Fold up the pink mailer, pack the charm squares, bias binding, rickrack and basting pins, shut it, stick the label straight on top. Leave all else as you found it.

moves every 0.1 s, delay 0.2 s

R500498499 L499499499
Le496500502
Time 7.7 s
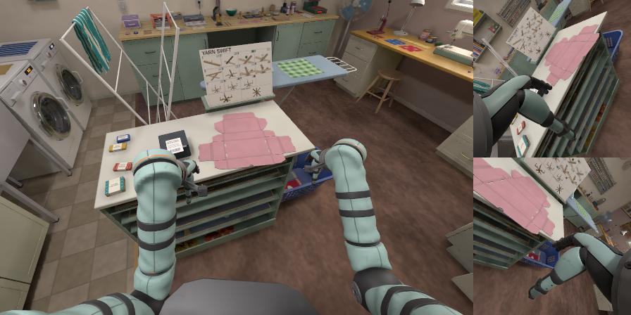C548 R562629352500600500506500600081t513490603i518589604m503590605e571619264 L466612326500600500494500400081t513510603i518411604m503411605e452624257

Le490501504
R499499499 L500498499
hold
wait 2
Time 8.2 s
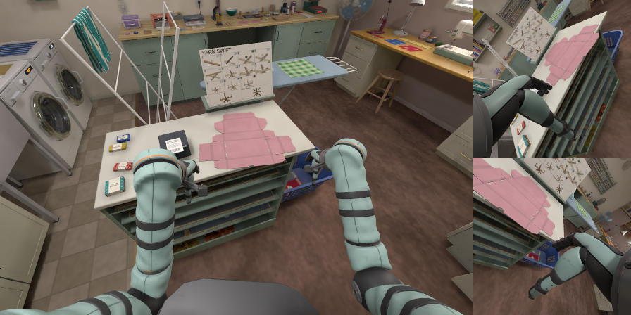C548 R562629352500600500506500600081t513490603i518589604m503590605e571619264 L467612326500600500494500400081t513510603i518411604m503411605e450624258

B502498502
B507492505
B513485510
B519478515
B524472520
B529466524
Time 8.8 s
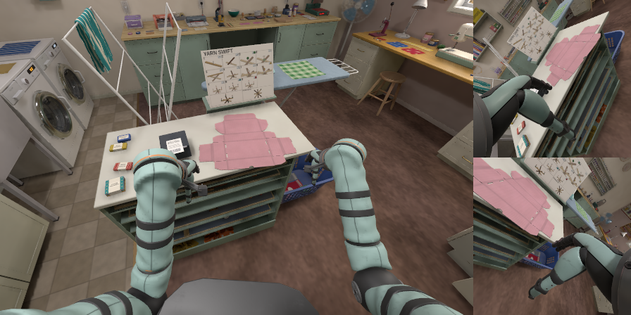C548 R563629352500600500506500600081t513490603i518589604m503590605e573619266 L467612327500600500494500400081t513510603i518411604m503411605e452624260

B534461527
B538457530
B542454533
B544452534
B545450535
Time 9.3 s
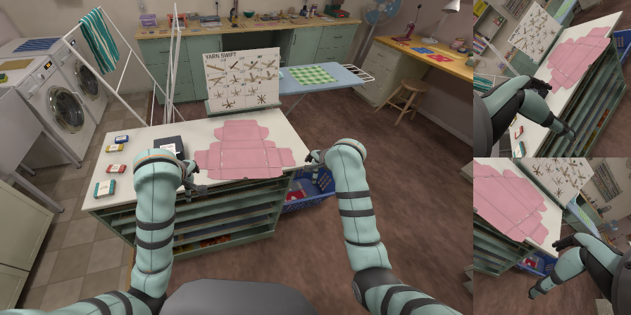C548 R562629352500600500506500600081t513490603i518589604m503590605e571619265 L467612326500600500494500400081t513510603i518411604m503411605e450624259

B545449536
B545450536
B544452535
B542454533
B538457530
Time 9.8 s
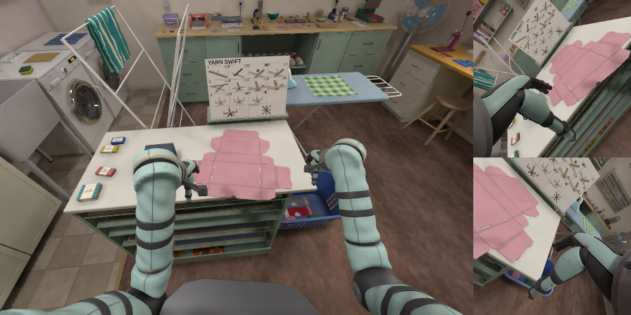C548 R562629352500600500506500600081t513490603i518589604m503590605e570619264 L466612326500600500494500400081t513510603i518411604m503411605e449624258

B534461527
B530466524
B525472520
B519478515
B513484511
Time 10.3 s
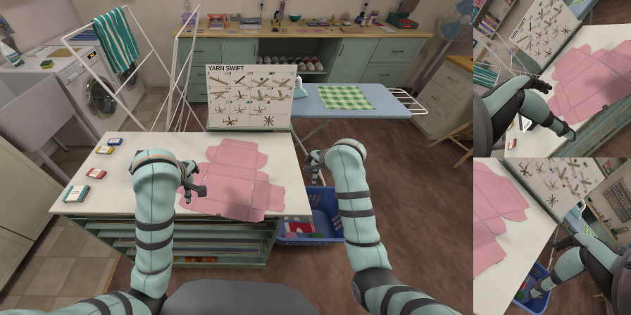C548 R561630351500600500506500600081t513490603i518589604m503590605e571619265 L466612325500600499494499400081t513510603i518411604m503411605e450624258

B507492506
hold
hold
hold
hold
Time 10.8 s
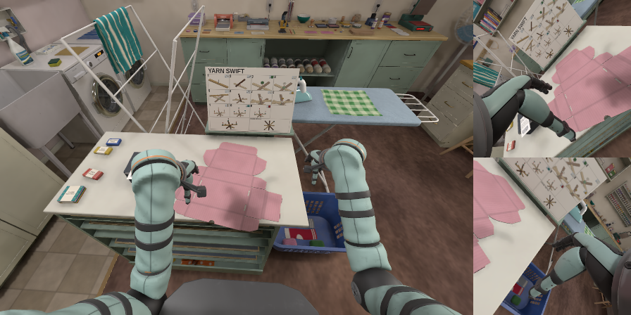C548 R561629351500600500506500600081t513490603i518589604m503590605e569619263 L466612325500600500494499400081t513510603i518411604m503411605e449624257

hold
hold
R500498499 L500500499e494502502
Re499504502 L499503498e487506505
Re498508505 L498508498e484509507
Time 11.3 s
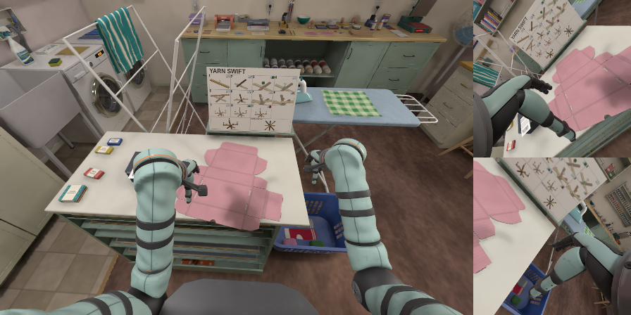C548 R562629352500600500506500600081t513490603i518589604m503590605e571619264 L466612326500600500494500400081t513510603i518411604m503411605e450624258

R499497499e497511507 L499511499e489513506
Re496513509 L500513500e497515504
Re495515511 L500515500e502518502
Re495516512 L500516499e502520503
Re494517513 L500517498e496521505
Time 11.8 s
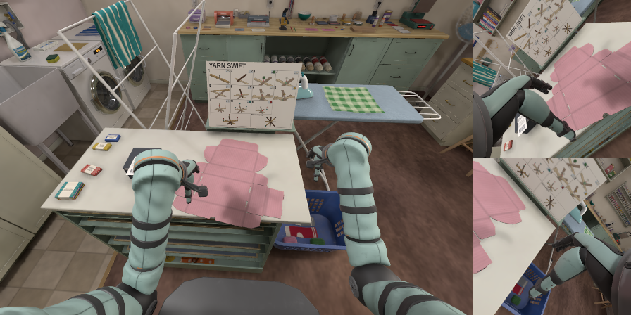C549 R562624351500600500506500600081t513490603i518589604m503590605e570618266 L467612325500600500494500400081t513510603i518411604m503411605e444624260

Re492517514 L500518499e494521506
Re492516515 L499518499e498521504
Re492515514 L499517499e503520502
Re491513514 L500515499e504518502
R500498499e492511512 L500513498e503516502
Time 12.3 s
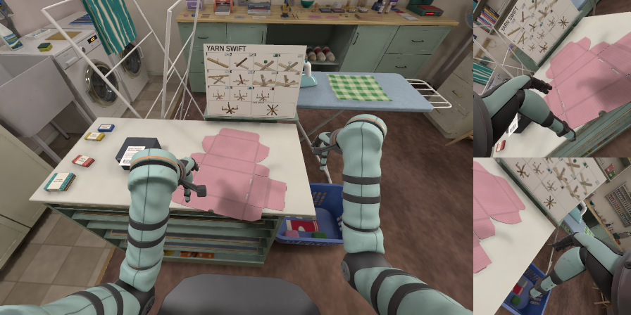C550 R562612347500600500506500600081t513490603i518589604m503590605e566615269 L466611321500600500494500400081t513510603i518411604m503411605e442624258

Re493509510 L500510498e502513501
R500499499e495506507 L500507499e502509502
Re497504504 L500504499e500505501
R499499499
hold
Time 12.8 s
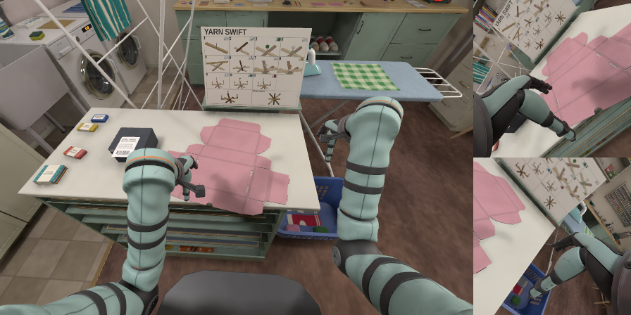C552 R561603344500600500506500600081t513490603i518589604m503590605e562613272 L466610318500600500494500400081t513510603i518411604m503411605e444623255

hold
L499499499
hold
R495501501502499500500t500503501i500497501m500497500e508502497 L495500503501502500500t500497501i500503501m500503500
R476507508509493501500t500509501i500491501m500491500e532504488 L479504517505509499500t500492501i500509501m500509500e441496510
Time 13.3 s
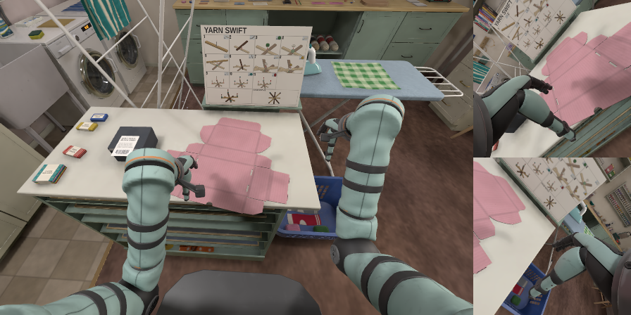C552 R561603344500600500506500600081t513490603i518589604m503590605e561613272 L466610318500600500494500400081t513510603i518411604m503411605e444623255

R456514514516487502500t500512501i500489501m500488500e541505482 L463506531509515497500t500495501i500505501m500501500
R447519516518485502500t500512500i500488500m500488500e526506482 L455506538511518496500t500482503i500511502m500507500e410480498
R448520516518485502500t500504500i500499500m500499500 L454507538512518496500t500496500i500502500m500504500
R456522513516486502500t501517500i500490500m500494500 L460511532511516497500i500503499
R467527510513489503500t500503500i500497500m500496500 L469518525510512497500m500503500
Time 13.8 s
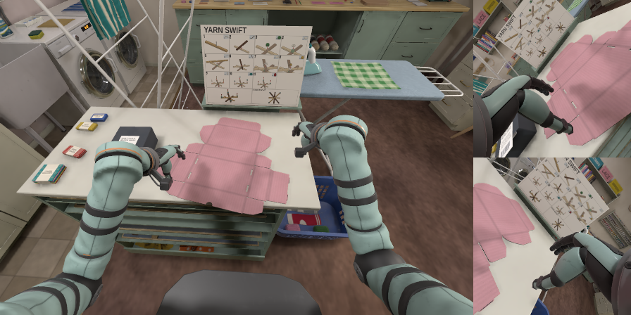C552 R543610351497598522488478597061t513503605i518576606m503577605e573615266 L451613332505599512472513405067t513499606i518421606m503417605e414619257

R482534505508494502500t500513499i500492500m500495500 L483529514506507498500t500494500i500503500m500504500
R494534501504497501500t499495500i500502500m500499500 L494533504t501478499i500513500m500510499
R500521499 L499521500t500501500i500499500m500501500
Rt500493500 Lm500498500
hold
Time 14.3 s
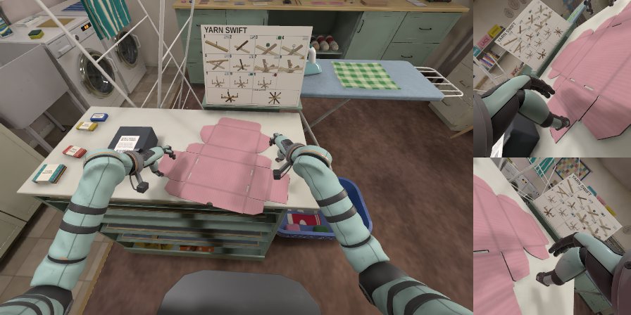C552 R531626356491593536476463590049t513511605i518571606m503573605e574618259 L440626342511597521459524412048t513488605i518429606m504426605e403616249

hold
Lm500499500
L501499499
R500498499 L501498498
R500497499 L501497498
hold
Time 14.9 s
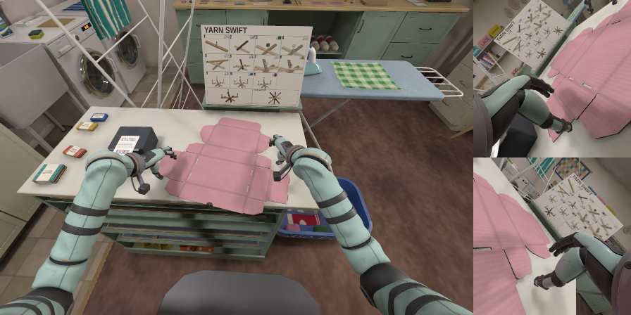C552 R531626356491593536476463590055t513506605i518573606m503573605e575618258 L440627342511597521459524412065t513499605i518422605m503422605e404617248

hold
R501500499 L500500499
R499506498 L501506500
R498513498 L502512500e508505496
R498513498 L502513499
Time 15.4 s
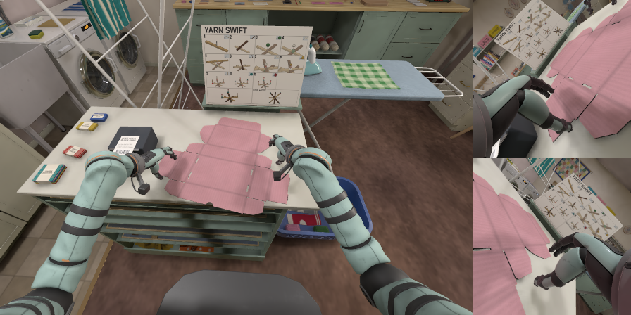C552 R531627356491593536476463590055t513506605i518573606m503573605e575618258 L440627342511597521459524412065t513499605i518422605m503422605e404617248

R498511498 L503511499
R497506497 L507505499
R495504496 L512503497
R497503496 L517502488501499500500t503500500
R501502495t504496501 L520502478t506500500
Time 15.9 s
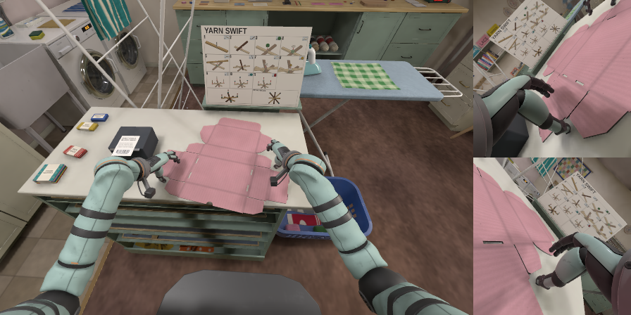C552 R529632355491593536476463590053t511508604i518573606m503573605e574619257 L441632342510597521459524412065t510500605i518422605m503422605e407619247

R506502492500499501500t506494501 L521502469500498499500t507501500
R511501490500498501500t506491500 L521502464500498499500t508502500
R515501488500498500500t506489500 L523502463501498499500t510502500e521508464
R516502488501498500500t505488500 L522502466501498499500t511502500
R511502492t505489500 L514502479t513502501
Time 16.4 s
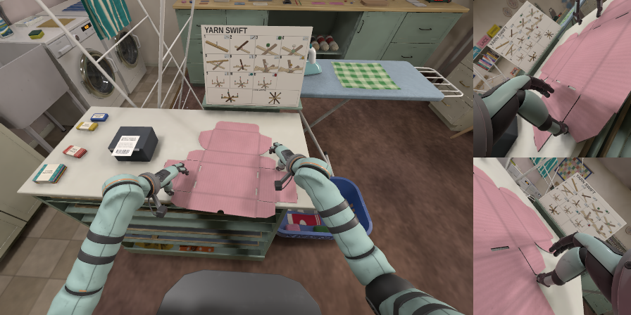C552 R532632351490593536474463589050t511511605i518573606m503573605e577620254 L452632328509597522460523411064t507498604i518422605m503422605e413622237

Rt505488499 L506501493500499499500
Rt504487499 Lt508498500
R500502500t503487499 Lt505496500
Rt503487499 Lt504494501
Rt503487499 Lt502496501i500501500m500501500
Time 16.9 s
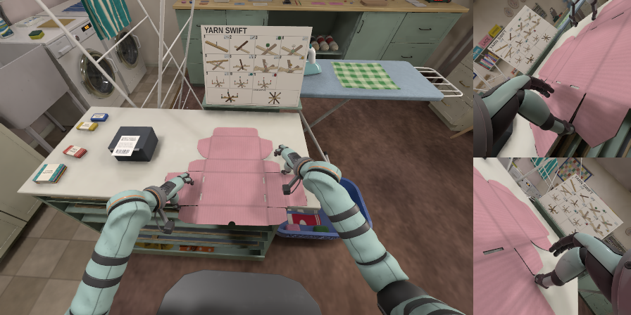C552 R536631349489593536473463589052t513509604i518573606m503573605e581619251 L456633320509597522462524411069t516504604i518422605m503422605e419624228

R504496501500500501500t503486499 L499493497t498497501i500507500m500507500
R508488504499500501500 L495486494t497497500i500512500m500512500
R508481506497503506500t501493499 L496483490503501498500t497499500i500512500m500512500
R505480507492508513500t497506501 L501482486507504495500i500511500m500511500
R504484507487512519500t497509501 L507488480513508490500t499491501i500503500m500501500
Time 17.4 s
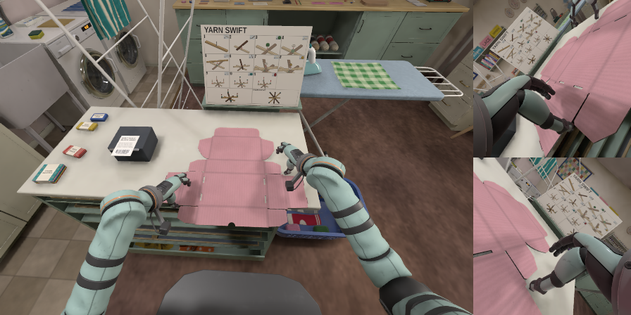C552 R537628350488593534474464589065t516496604i518573606m503573605e582618252 L455630319510597523462525411057t514500605i518430605m504430605e417623227

R503491508484514525500t497509501 L513496474518512487500t499499500m500499500
R503494509483516527500 L516500470522513485500t500495500i500503500m500503500
R504496509482516527500 L518501469523514483500t500493499
R503497508482515527500 L517502470522513483500t500490500i500503500
R503498507483514525500 L513505474520511485500t500489500
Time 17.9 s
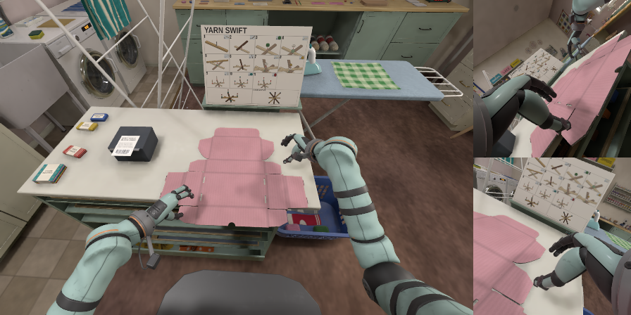C552 R539623355454587516509487599056t513505605i518573606m503573605e576617259 L462626307536581546456558432046t513496605i518437605m504437605e408616208

R503500504483514524500e505495507 L511509477519510485500t500491499i500506499m500504499e442463559
R502503501481513525500e509496504 L513514479520510484500t501478495i499515496m500508498
R504505497479512527500 L519519480520511482500t500498500i500499500m500499500
R504507493478511528500 L522526485519511481500t500502501
R503506493483509522500 L519524490514509484500
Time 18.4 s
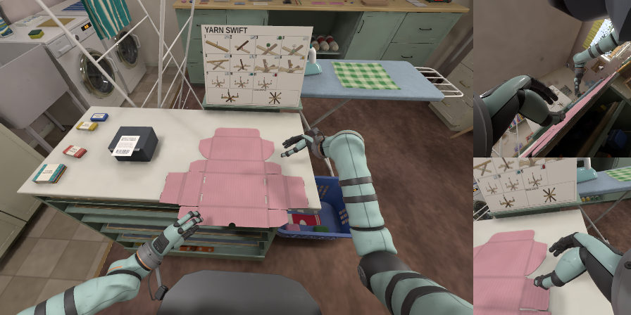C552 R539623357420559506530532590055t513505605i518573606m503573605e575616263 L472630294566544561468590469017t513476603i517448603m504444604e380598223

R502502497492504511500 L510512495506505492500
R500499499498501503500 L503502498
hold
hold
hold
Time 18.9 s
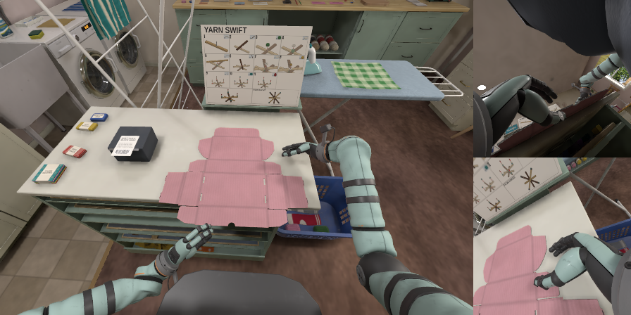C552 R539624355407537505527557577055t513505605i518573606m503573605e574616263 L478637291578521559484598487029t513481605i518440605m504439605e389608233

R501499500497501502500 L508499508500496500500t500497500i500502500m500502500
R501500501494502504500 L515499517500491500500t500494500i500505500m500505500
R501500501493502505500 L517499520500490500500
R501500501493502506500 L516499521500490501500t500495500i500505500m500505500
R501499501493502506500 L515498521500491501500t500496500i500505500m500505500
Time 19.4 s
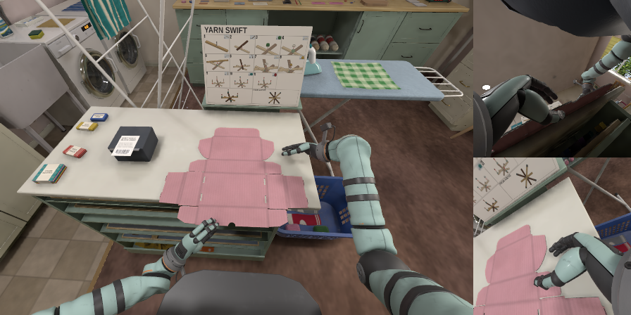C552 R539624356406534505526562574055t513505605i518573606m503573605e574616264 L481637295574521564485598486025t513479605i518441605m504441605e393611232

R500499501493502505500 L513499519500492500500t500496500i500505500m500505500
R500501502493502505500 L508499512500495500500t500496500i500505500m500505500
R500502501493502505500 L502496503499498500500t500495500i500505500m500505500
R500501500495501503500 L500483503494499501500t499495500i500505500m500505500
R499499500497501501500 L500469507488500501500t499495500i500505500m500505500
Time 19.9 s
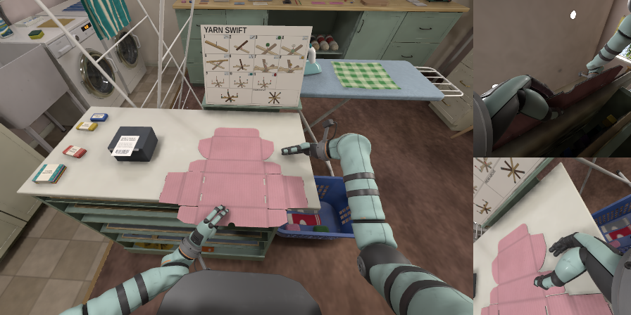C552 R539625357403524504521575563055t513505605i518573606m503573605e575614266 L488637306564521574487598484010t513472605i518450605m504450605e403618232

L500464512487500500500t500501500i500505500m500505500
R499499499499500500500 L501465517489500500500t500502500i500505500m500505500
R500500499499500500500 L501467521490500500500t501492497i500504498m500501499
R499499500499500500500 L501470521490500500500t502482494i499507496m500501498
R491499500499500500500 L501482512t502477491i499509494m500502497
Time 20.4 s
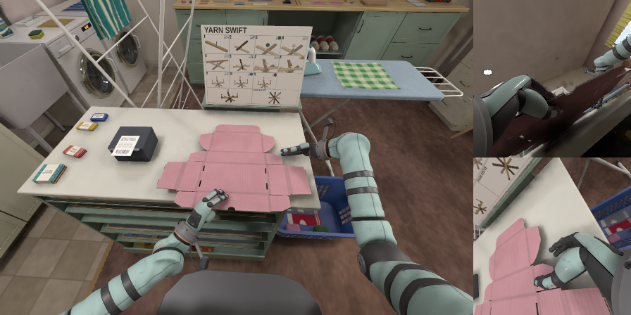C552 R539626357403522504520578559055t513505605i518573606m503573605e575613268 L488621313563536569486592464002t513471605i518456606m504456606e402617228

R483498500 L500494503t502481492i499510495m500504497
R479498500 L499498500500500500500i499511495m500506498
R478498499e498499501 L499499499t502483493m501506498
R479498499e499499502 Li499512495
R480499500e494500503
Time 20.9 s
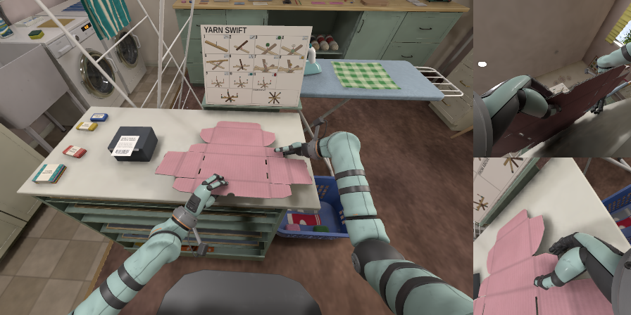C552 R531626358403522504520579558055t513505605i518573606m503573605e572613269 L488615318563541566486590458000t512466604i517456605m503454605e408620226

R479499500e496499503
R481498500e501498504 L500499500498500501500
R489498500e502498503 L501505502487500501500
R496499499 L502510503475500501500
L502514503469501502500e574510476
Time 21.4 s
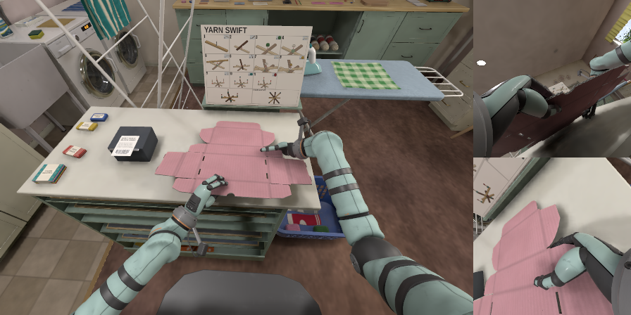C552 R521626358403522504520579558056t513505605i518573606m503573605e572612270 L488616318563544564485588454000t512467604i517456605m504455605e409620225

Ri500498500 L502517504467501502500e548506501
L501517507467499503500e524506520
Ri500495500 L500516508467499504500e505506533
Ri500494500 L500513508467499505500e491505544
Ri500493500 L501512507468499507500e483502553
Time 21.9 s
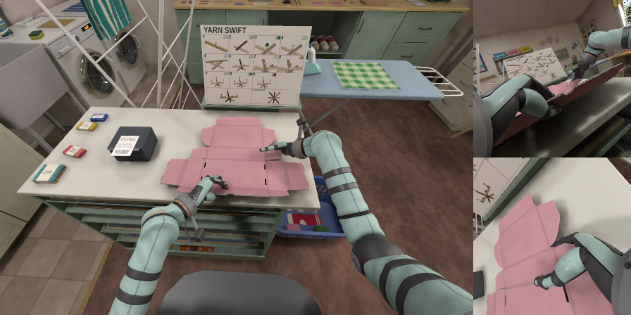C552 R521626358403522503520579558057t513505605i518577605m503573605e571612271 L488625319561573529483549414000t512467604i517457605m504455605e434625219

L501510506469497510500e482498559
Ri499493500 L502508506471496514500e484492563
L502507505476495517500i500510495e489488560
Rm500499500 L501508505481495519500e501489549
L502510503489496521500e509491537
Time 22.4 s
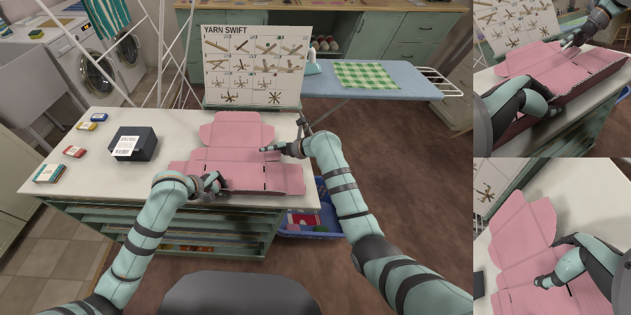C552 R520626358403522504520579558055t513505605i518573605m503573605e572612270 L488632321547587487485493401000t512467604i517457605m504455605e427625245

L502514501496498522500t502481492i499508497m499506497e505491528
L501514500499499515500i498508497m499504498e500494517
hold
hold
Ri500497501 L497511498498500502500
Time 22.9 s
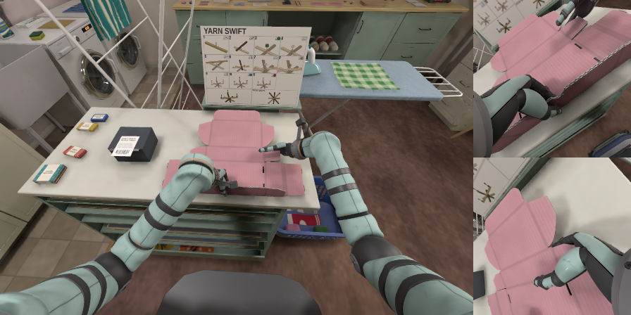C552 R520626358403522504520579558054t513506605i518572605m503573605e571612271 L488634323522595479496479402000t511469605i517460603m504458603e427620265

Ri500498501m500500499
hold
R499498499502500499500m500501500
R499500497513496497500
R498502495525492495500i500498500
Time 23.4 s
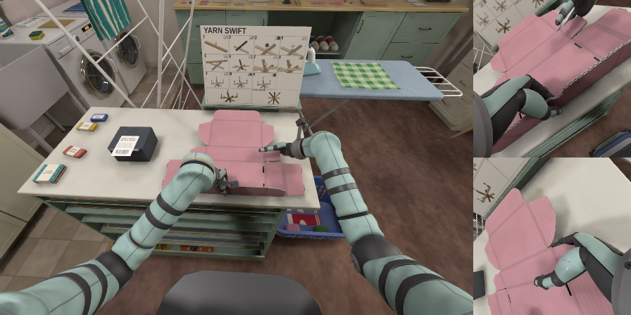C552 R520626358402522504520579558054t513506605i518572606m504572605e571612271 L488634323521595478495479402000t511469605i516460603m504458602e428620265

R498502494531491494500e507510480
R498502494532491494500e508509480
R498503494532490494500
R497503493533490494500i500497500
R497502492532490494500
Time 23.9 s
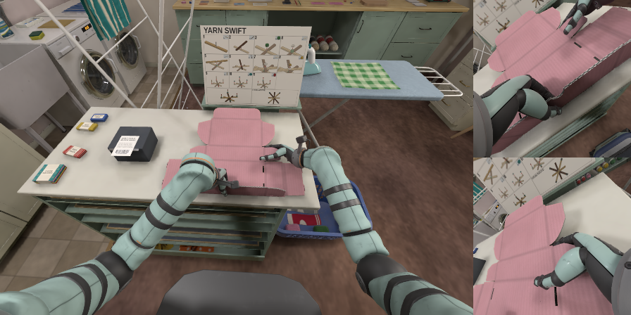C552 R520628356404529502516545588055t513506605i518573606m503574605e573617263 L488634323521595478495479402000t511469605i516460603m504458602e428620265

R497502491531490493500e501504489
R497499490529489491500i501494500e506501492
R497496488526489490500i501492500e505501494
R496495485519491492500i502493501
R496495483511494495500t500505500i501491502m500498500
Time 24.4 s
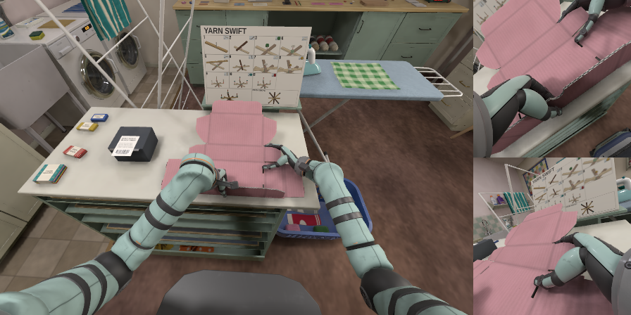C552 R521629352409542504497483599058t513506605i516579604m503574605e574619256 L488634323520595478495478402000t511471605i516461603m504460602e428620265

R495496483505497497500t500510500i501488502m500496500
R495496484t500511499i501487501
R496497490t500496500i502494501m500501500
R499499497499499500500t500492500
R505503504495503502500i502495500m500503500
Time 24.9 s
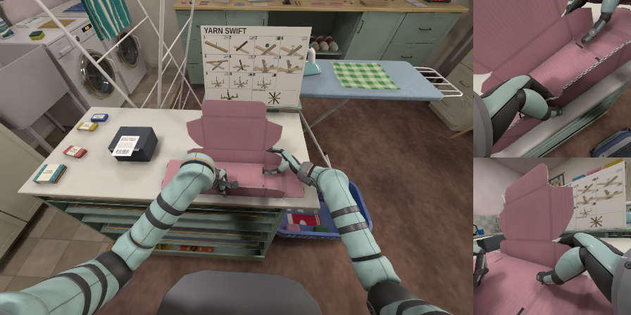C551 R521627345412547505490470595046t513515604i516575605m503570605e576621250 L488634323520595478496478403000t511471605i516461603m503460601e428620266

R512506508491508504500
R518505503491511503500i501494500
R519503495494513501500i500495500
R511500486498514499500i500495501
R501498479501513498500
